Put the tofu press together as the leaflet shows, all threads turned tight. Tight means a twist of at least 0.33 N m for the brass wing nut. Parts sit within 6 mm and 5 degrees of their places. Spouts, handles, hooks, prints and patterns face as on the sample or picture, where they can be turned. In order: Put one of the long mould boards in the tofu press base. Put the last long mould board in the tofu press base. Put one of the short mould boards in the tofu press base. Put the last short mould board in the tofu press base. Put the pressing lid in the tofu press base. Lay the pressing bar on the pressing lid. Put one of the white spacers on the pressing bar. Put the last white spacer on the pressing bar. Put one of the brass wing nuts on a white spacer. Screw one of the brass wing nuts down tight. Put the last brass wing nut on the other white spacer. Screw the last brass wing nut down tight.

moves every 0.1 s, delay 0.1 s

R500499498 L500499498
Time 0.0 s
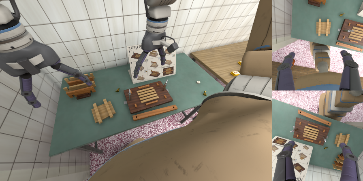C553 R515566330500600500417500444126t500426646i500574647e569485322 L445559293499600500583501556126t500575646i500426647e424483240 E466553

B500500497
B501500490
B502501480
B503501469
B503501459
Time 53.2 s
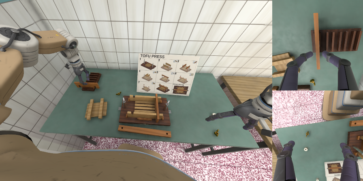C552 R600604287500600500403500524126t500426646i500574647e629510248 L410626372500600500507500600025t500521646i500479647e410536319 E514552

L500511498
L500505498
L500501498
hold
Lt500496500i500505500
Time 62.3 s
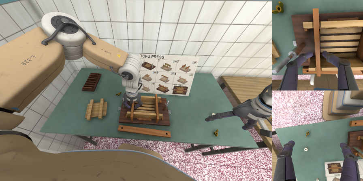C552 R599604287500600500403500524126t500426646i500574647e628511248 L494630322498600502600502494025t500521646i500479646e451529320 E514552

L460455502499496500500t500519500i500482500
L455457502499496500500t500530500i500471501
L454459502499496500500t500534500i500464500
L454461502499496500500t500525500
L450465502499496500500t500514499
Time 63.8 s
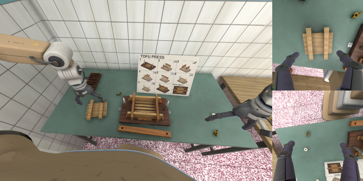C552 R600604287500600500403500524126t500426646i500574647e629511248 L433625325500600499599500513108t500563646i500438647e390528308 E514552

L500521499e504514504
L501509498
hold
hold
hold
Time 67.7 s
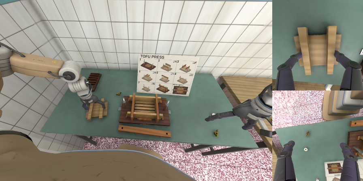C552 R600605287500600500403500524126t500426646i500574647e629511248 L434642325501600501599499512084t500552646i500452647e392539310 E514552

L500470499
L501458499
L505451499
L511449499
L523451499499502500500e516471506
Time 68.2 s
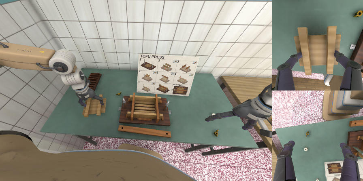C552 R600604287500600500403500524126t500426646i500574647e629511248 L435627325501600501599499512084t500552646i500452647e390532308 E514552

L536455499499503500500e531465512
L547459499500503500500e543463515
L551465499500503501500e546470515
L553477499500504500500e549481514
L553489498499504500500e550492514
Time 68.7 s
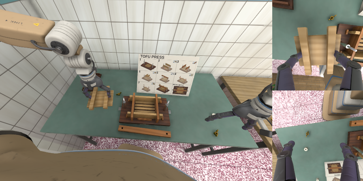C552 R600605287500600500403500524126t500426646i500574647e629511248 L453606325500600501600500508084t500552646i500452647e404515313 E514552

L555495498500504499500e553497512
L554498498500504499500e552498508
L555499499500504499500
L554498498500503499500
L554498498500503499500
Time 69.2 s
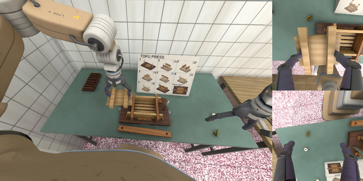C552 R600604287500600500403500524126t500426646i500574647e628511248 L480603325500600500600500501084t500552646i500452647e431512318 E514552

L552501499501504499500
L553509499501504499500
L549519499501504499500
L536529499
L520533499
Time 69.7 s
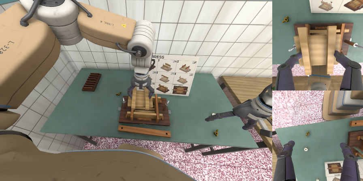C552 R599604287500600500403500524126t500426646i500574647e628511248 L508607325500600500600500495084t500552646i500452647e458517315 E514552

L507528499500501499500
L500517500
L498506500
hold
hold
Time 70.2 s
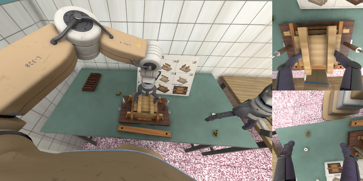C552 R599604287500600500403500524126t500426646i500574647e628511248 L514619325500600500600500493084t500552646i500452647e465526314 E514552

hold
hold
hold
L497498499
L496498500
hold
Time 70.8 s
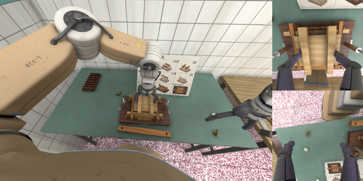C552 R599604287500600500403500524126t500426646i500574647e628511248 L513619325501600500600499493084t500552646i500452647e465526314 E514552

L498498499
hold
hold
L498498498
L498498497501499499500
L498499497
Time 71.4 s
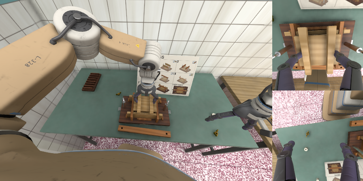C552 R599604287500600500403500524126t500426646i500574647e628511248 L513619325501600500600499493084t500552646i500452647e464526314 E514552

L498500498
L498503499
L499506500
L499507499
L499507499
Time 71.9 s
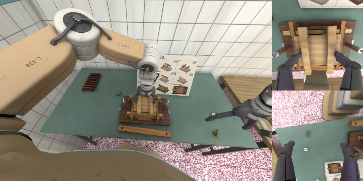C552 R599604287500600500403500524126t500426646i500574647e628511248 L513621325501600501600499494084t500552646i500452647e464527315 E514552

L498505499
L498502499
hold
hold
L499499499t500488500i500517499
Lt500501500i500500501
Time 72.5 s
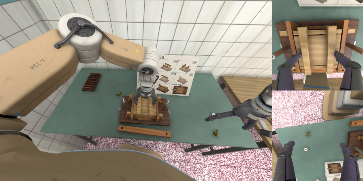C552 R599604287500600500403500524126t500426646i500574647e628511248 L513624325501600501600499494084t500552646i500452646e464529315 E514552

Lt500502500i500498500
Lt500504500i500496500
Lt500509500i500490500
Lt500511500i500487500
Lt500506500i500491500
hold
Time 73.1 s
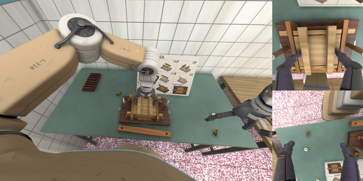C552 R599604287500600500403500524126t500426646i500574647e628511248 L513624325501600501600499494103t500562646i500442647e464529315 E514552

hold
Lt500499500
L498493498
L498483497500498500500
L498477494500494500500t500488500i500511500
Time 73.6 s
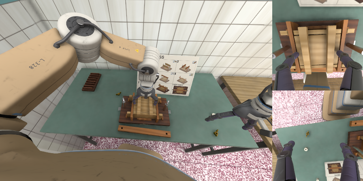C552 R599604287500600500403500524126t500426646i500574647e628511248 L513623324501600501600499494108t500563646i500438647e464529315 E514552

L498479489500488500500
L498485486500483500500i500511500
L498493484499480500500t500495500i500511500
L498498483499480500500t500497500i500511500
L498499483499480500500t500496500i500511500e502500499
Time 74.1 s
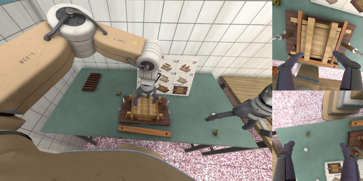C552 R599604287500600500403500524126t500426646i500574647e628511248 L513616319501600501598498520081t500550646i500452647e462525315 E514552

L498499483500480500500t500494500i500511500e503497498
L498498483500480500500t500492500i500512500e502499499
L498498483500480500500t500492500i500505500e505497497
L498499483499480500500t500492500i500505500e503497498
L498499483499480500500t500500499
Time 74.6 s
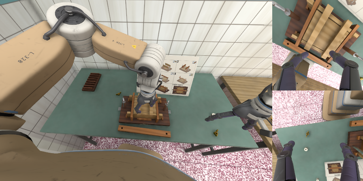C552 R599605287500600500403500524126t500426646i500574647e628511248 L512616310501600502585498553058t500541646i500466647e462524315 E514552

L498499483499480500500t500495499i500511498
L497499483500480501500t500495500i500502500e505496497
L498499483500480500500t500495500e506495496
L498498483500479500500t500495500
L498499483499479500500t500497500i500498500
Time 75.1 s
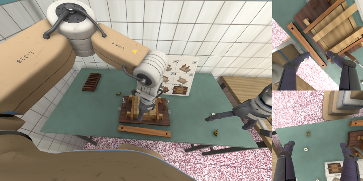C552 R599605287500600500403500524126t500426646i500574647e628511249 L512616302501600501561498579047t500534646i500470647e464523314 E514552

L498500483499480500500
L498501483499480500500e506501497
L498508483499480500500e508502496
L498520483500480500500e510513497
L497532485500483501500e510524499
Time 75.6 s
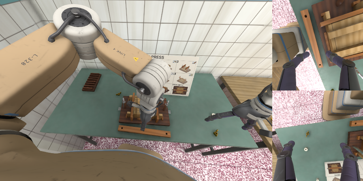C552 R599605287500600500403500524126t500426646i500574647e628511249 L511619294500600500529500596046t500531646i500469647e467524313 E514552

L498537489500487500500e509531498
L498536493500492500500e506534499
L498531496500496500500
L498522499
L499510499
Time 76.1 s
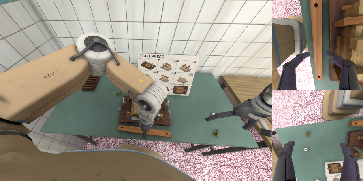C552 R599604287500600500403500524126t500426646i500574647e628510248 L511636290499600500512500599046t500531646i500469647e471538312 E514552

hold
hold
hold
hold
L499504501
L499510501500500499500
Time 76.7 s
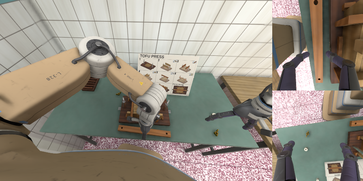C552 R599604287500600500403500524126t500426646i500574647e628510248 L511637290500600500512500599046t500531646i500469647e471540312 E514552

L499513499
L498513498
L499510497
L499507497
hold
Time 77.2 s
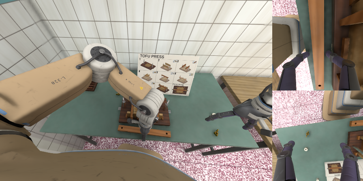C552 R599604287500600500403500524126t500426646i500574647e628510248 L511644290500600500512500599045t500531646i500469647e471545311 E514552

hold
hold
Lt500496500i500505500
hold
Lt500496500i500505500
Lt500496500i500505500
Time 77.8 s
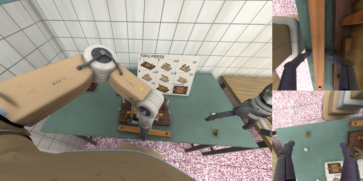C552 R599604287500600500403500524126t500426646i500574647e628510249 L511644289500600500512500599038t500527646i500473647e472545311 E514552

Lt500496500i500505500
Lt500496500i500505500
Lt500496500i500505500
Lt500501500i500502500
Lt500493498i500512496
Lt500485494i500523490
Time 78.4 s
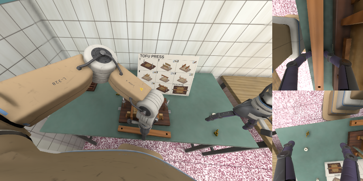C552 R599604287500600500403500524126t500426646i500574647e628510248 L511644289500600500512500599029t500524646i500478647e472546311 E514552

Lt500478491i500531485
Li500529486
Lt500479492
Li500529487
hold
L499498499
L499493499
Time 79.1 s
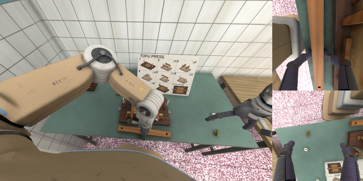C552 R599604287500600500403500524126t500426646i500574647e628510248 L511644289500600500512500599025t500522645i500480646e472546311 E514552

L499485499
L499472500
L499459500
L499452502
L499450506
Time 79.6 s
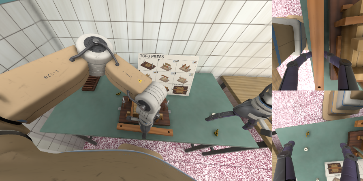C552 R599604287500600500403500524126t500426646i500574647e628510248 L511632289501600500512500599025t500522645i500480646e470539312 E514552

L500453519500499500500e489460502
L501455531499498500500e485456501
L502457541499498500500e485461499
L501461544500498500500
L502469548500498500500
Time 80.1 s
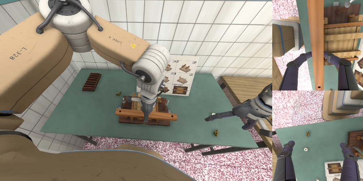C552 R599604287500600500403500524126t500426646i500574647e628511249 L512610303501600500510500599025t500522645i500480646e464519313 E514552

L501480549500498500500
L501494543500498500500
L500505530501498500500
L500510516
L499510505
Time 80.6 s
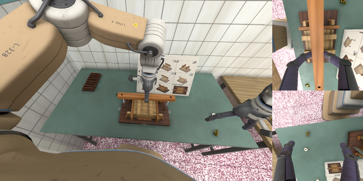C552 R599604287500600500403500524126t500426646i500574647e628511248 L513605324500600499506501600025t500522645i500480646e462516313 E514552

L498507499
hold
L499499499
hold
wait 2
L499500498
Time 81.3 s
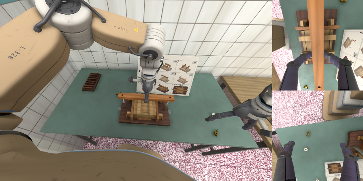C552 R599604287500600500403500524126t500426646i500574647e628511248 L513607325500600500506500600025t500522645i500480646e463518313 E514552

L499503498
L499506499
L499507499
L498507499
L498504499501500500500
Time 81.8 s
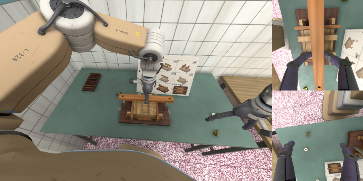C552 R599604287500600500403500524126t500426646i500574647e628511248 L514610324501600500506500600025t500522645i500480646e463520313 E514552

L498501499
hold
L499499499
hold
hold
L498501499
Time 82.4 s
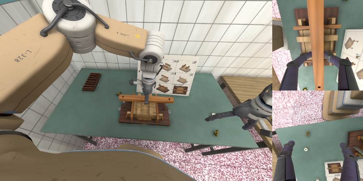C552 R599604287500600500403500524126t500426646i500574647e628511248 L514612325500600501506499600025t500522645i500480646e464521313 E514552

L498503499
L498508499
L499512499
L499514499
L499514498
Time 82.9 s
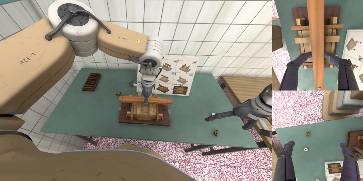C552 R599604287500600500403500524126t500426646i500574647e628511248 L513616325500600501506499600025t500522645i500480646e464523314 E514552

L498511499
L498507499t500484494i500523491
Lt500495499i500508498
L499500499t500501500i500499500
Lt500503500i500497500
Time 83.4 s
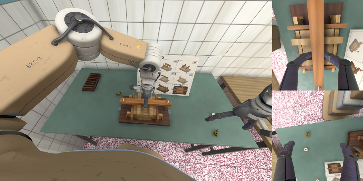C552 R599604287500600500403500524126t500426646i500574647e628511248 L513620325500600501506499600026t500522646i500479646e465526314 E514552

Lt500505500i500495500
Lt500509500i500491500
Lt500507500
hold
hold
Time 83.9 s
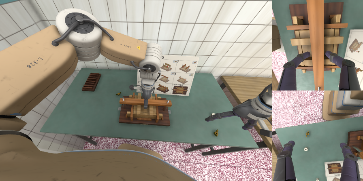C552 R599604287500600500403500524126t500426646i500574647e628511248 L513621325500600501506499600044t500531646i500470646e465527314 E514552

hold
hold
R500500500t500512500i500488500 L496493499
R502503502 L492485499
R506509507t500511500i500489500 L479473500
R510515512t500507499i500490499e502518509 L464465500e465472508
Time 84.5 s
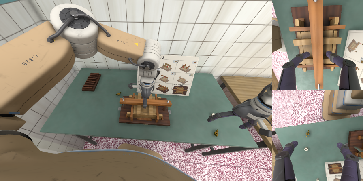C552 R600606288500600500403500524110t500436646i500563647e628511249 L512617325501600501507499600046t500532645i500469646e463525315 E514552

R515522517t500506500i500489500 L453466501e454472508
R520527520t500506500i500489500e501526513 L446474501e450479507
R522530522t500506500i500488500e499526514 L444486502e448488506
R522530523t500507500i500489500e498527514 L443494502
R522527522t500507500i500489500e495525515 L443499501499500501500
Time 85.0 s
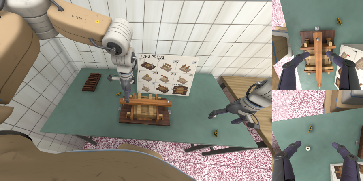C552 R610619298500600499403500524085t500446646i500548647e629522254 L487605326501600501506499600046t500532645i500469646e440514318 E514552

R522524522t500508500i500488500e494522515 L443499501
R522516523t500508500i500488500 L444499501
R521510523t500508500i500488500 L444499501
R520509521t500508500i500495500e488517517 L444499501499500501500
R517512518t500510500i500495500e487519517 L445499501
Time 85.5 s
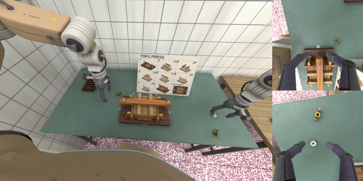C552 R622629310500600499403500524057t500458646i500531647e625532262 L459605326501600500506500600046t500532645i500469646e413513316 E514552

R513517512t500512500e487519515 L450499501
R508518508t500503500i500494499e488516514 L457499500
R503517503t500513497i500478493e491513509 L472499499
R501511500t500504499i500494499 L487499499
Rt500516496i500483494
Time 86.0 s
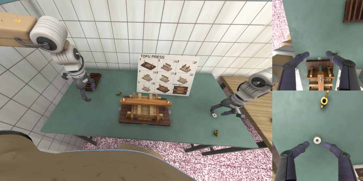C552 R627638315500600499403500524030t500472645i500519644e620540268 L439605327501600500506500600046t500532645i500469646e393516307 E514552

R500501499t500498501i500511503
hold
hold
hold
hold
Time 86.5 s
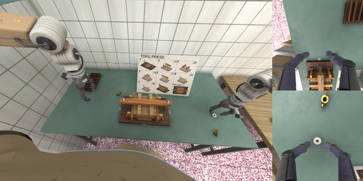C552 R627639315500600500403500524037t500472646i500526646e620541268 L438605327500600500506500600046t500532645i500469646e393516307 E514552

R499498499 L501499498
R499497499i500501500
hold
R499498498
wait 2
R500502498
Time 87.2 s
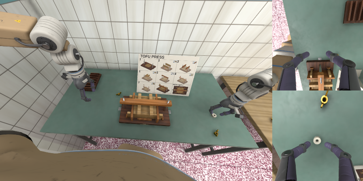C552 R627639315500600500403500524039t500472646i500527646e620540268 L439605327500600500506500600046t500532645i500469646e393516307 E514552

R501506498
R501512498
R500516498
R499513498
R499506499
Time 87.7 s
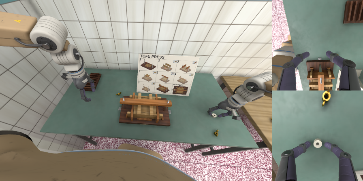C552 R627645315500600500403500524039t500472646i500527646e619544269 L439605327500600500506500600046t500532645i500469646e393516307 E514552

hold
hold
Rt500504500i500496500
hold
Rt500504500
Rt500504500i500496500
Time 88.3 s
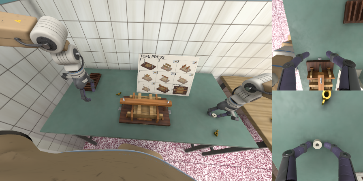C552 R627645315500600500403500524033t500475646i500525646e619545269 L439605327500600500506500600046t500532645i500469646e393516307 E514552

Rt500504500
Rt500504500i500496500
Rt500504500
Rt500504500i500496500
Rt500504500
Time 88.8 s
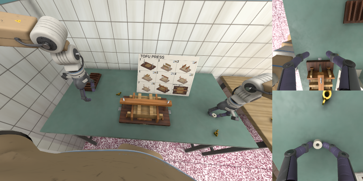C552 R627645315500600500403500524024t500479646i500521646e618545269 L439605327500600500506500600046t500532645i500469646e393516307 E514552

Rt500504500i500496500
Rt500502499i500498499
Rt500507497i500489496
Rt500513495i500481493
Rt500515494i500479491
Ri500480492
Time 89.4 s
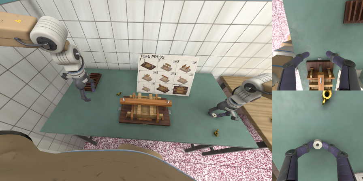C552 R627645315500600500403500524019t500482645i500518646e618545269 L439605327500600500506500600046t500532645i500469646e393516307 E514552

hold
hold
R499493499
R496485499
R485471500
R471460501
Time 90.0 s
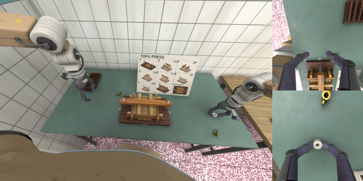C552 R626643315500600500403500524018t500482645i500517645e619543268 L439605327500600500506500600046t500532645i500469646e393516307 E514552

R461455502
R457457502 L500499499
R455458503 L500499499
R454458503
R454459503500500501500e482472511
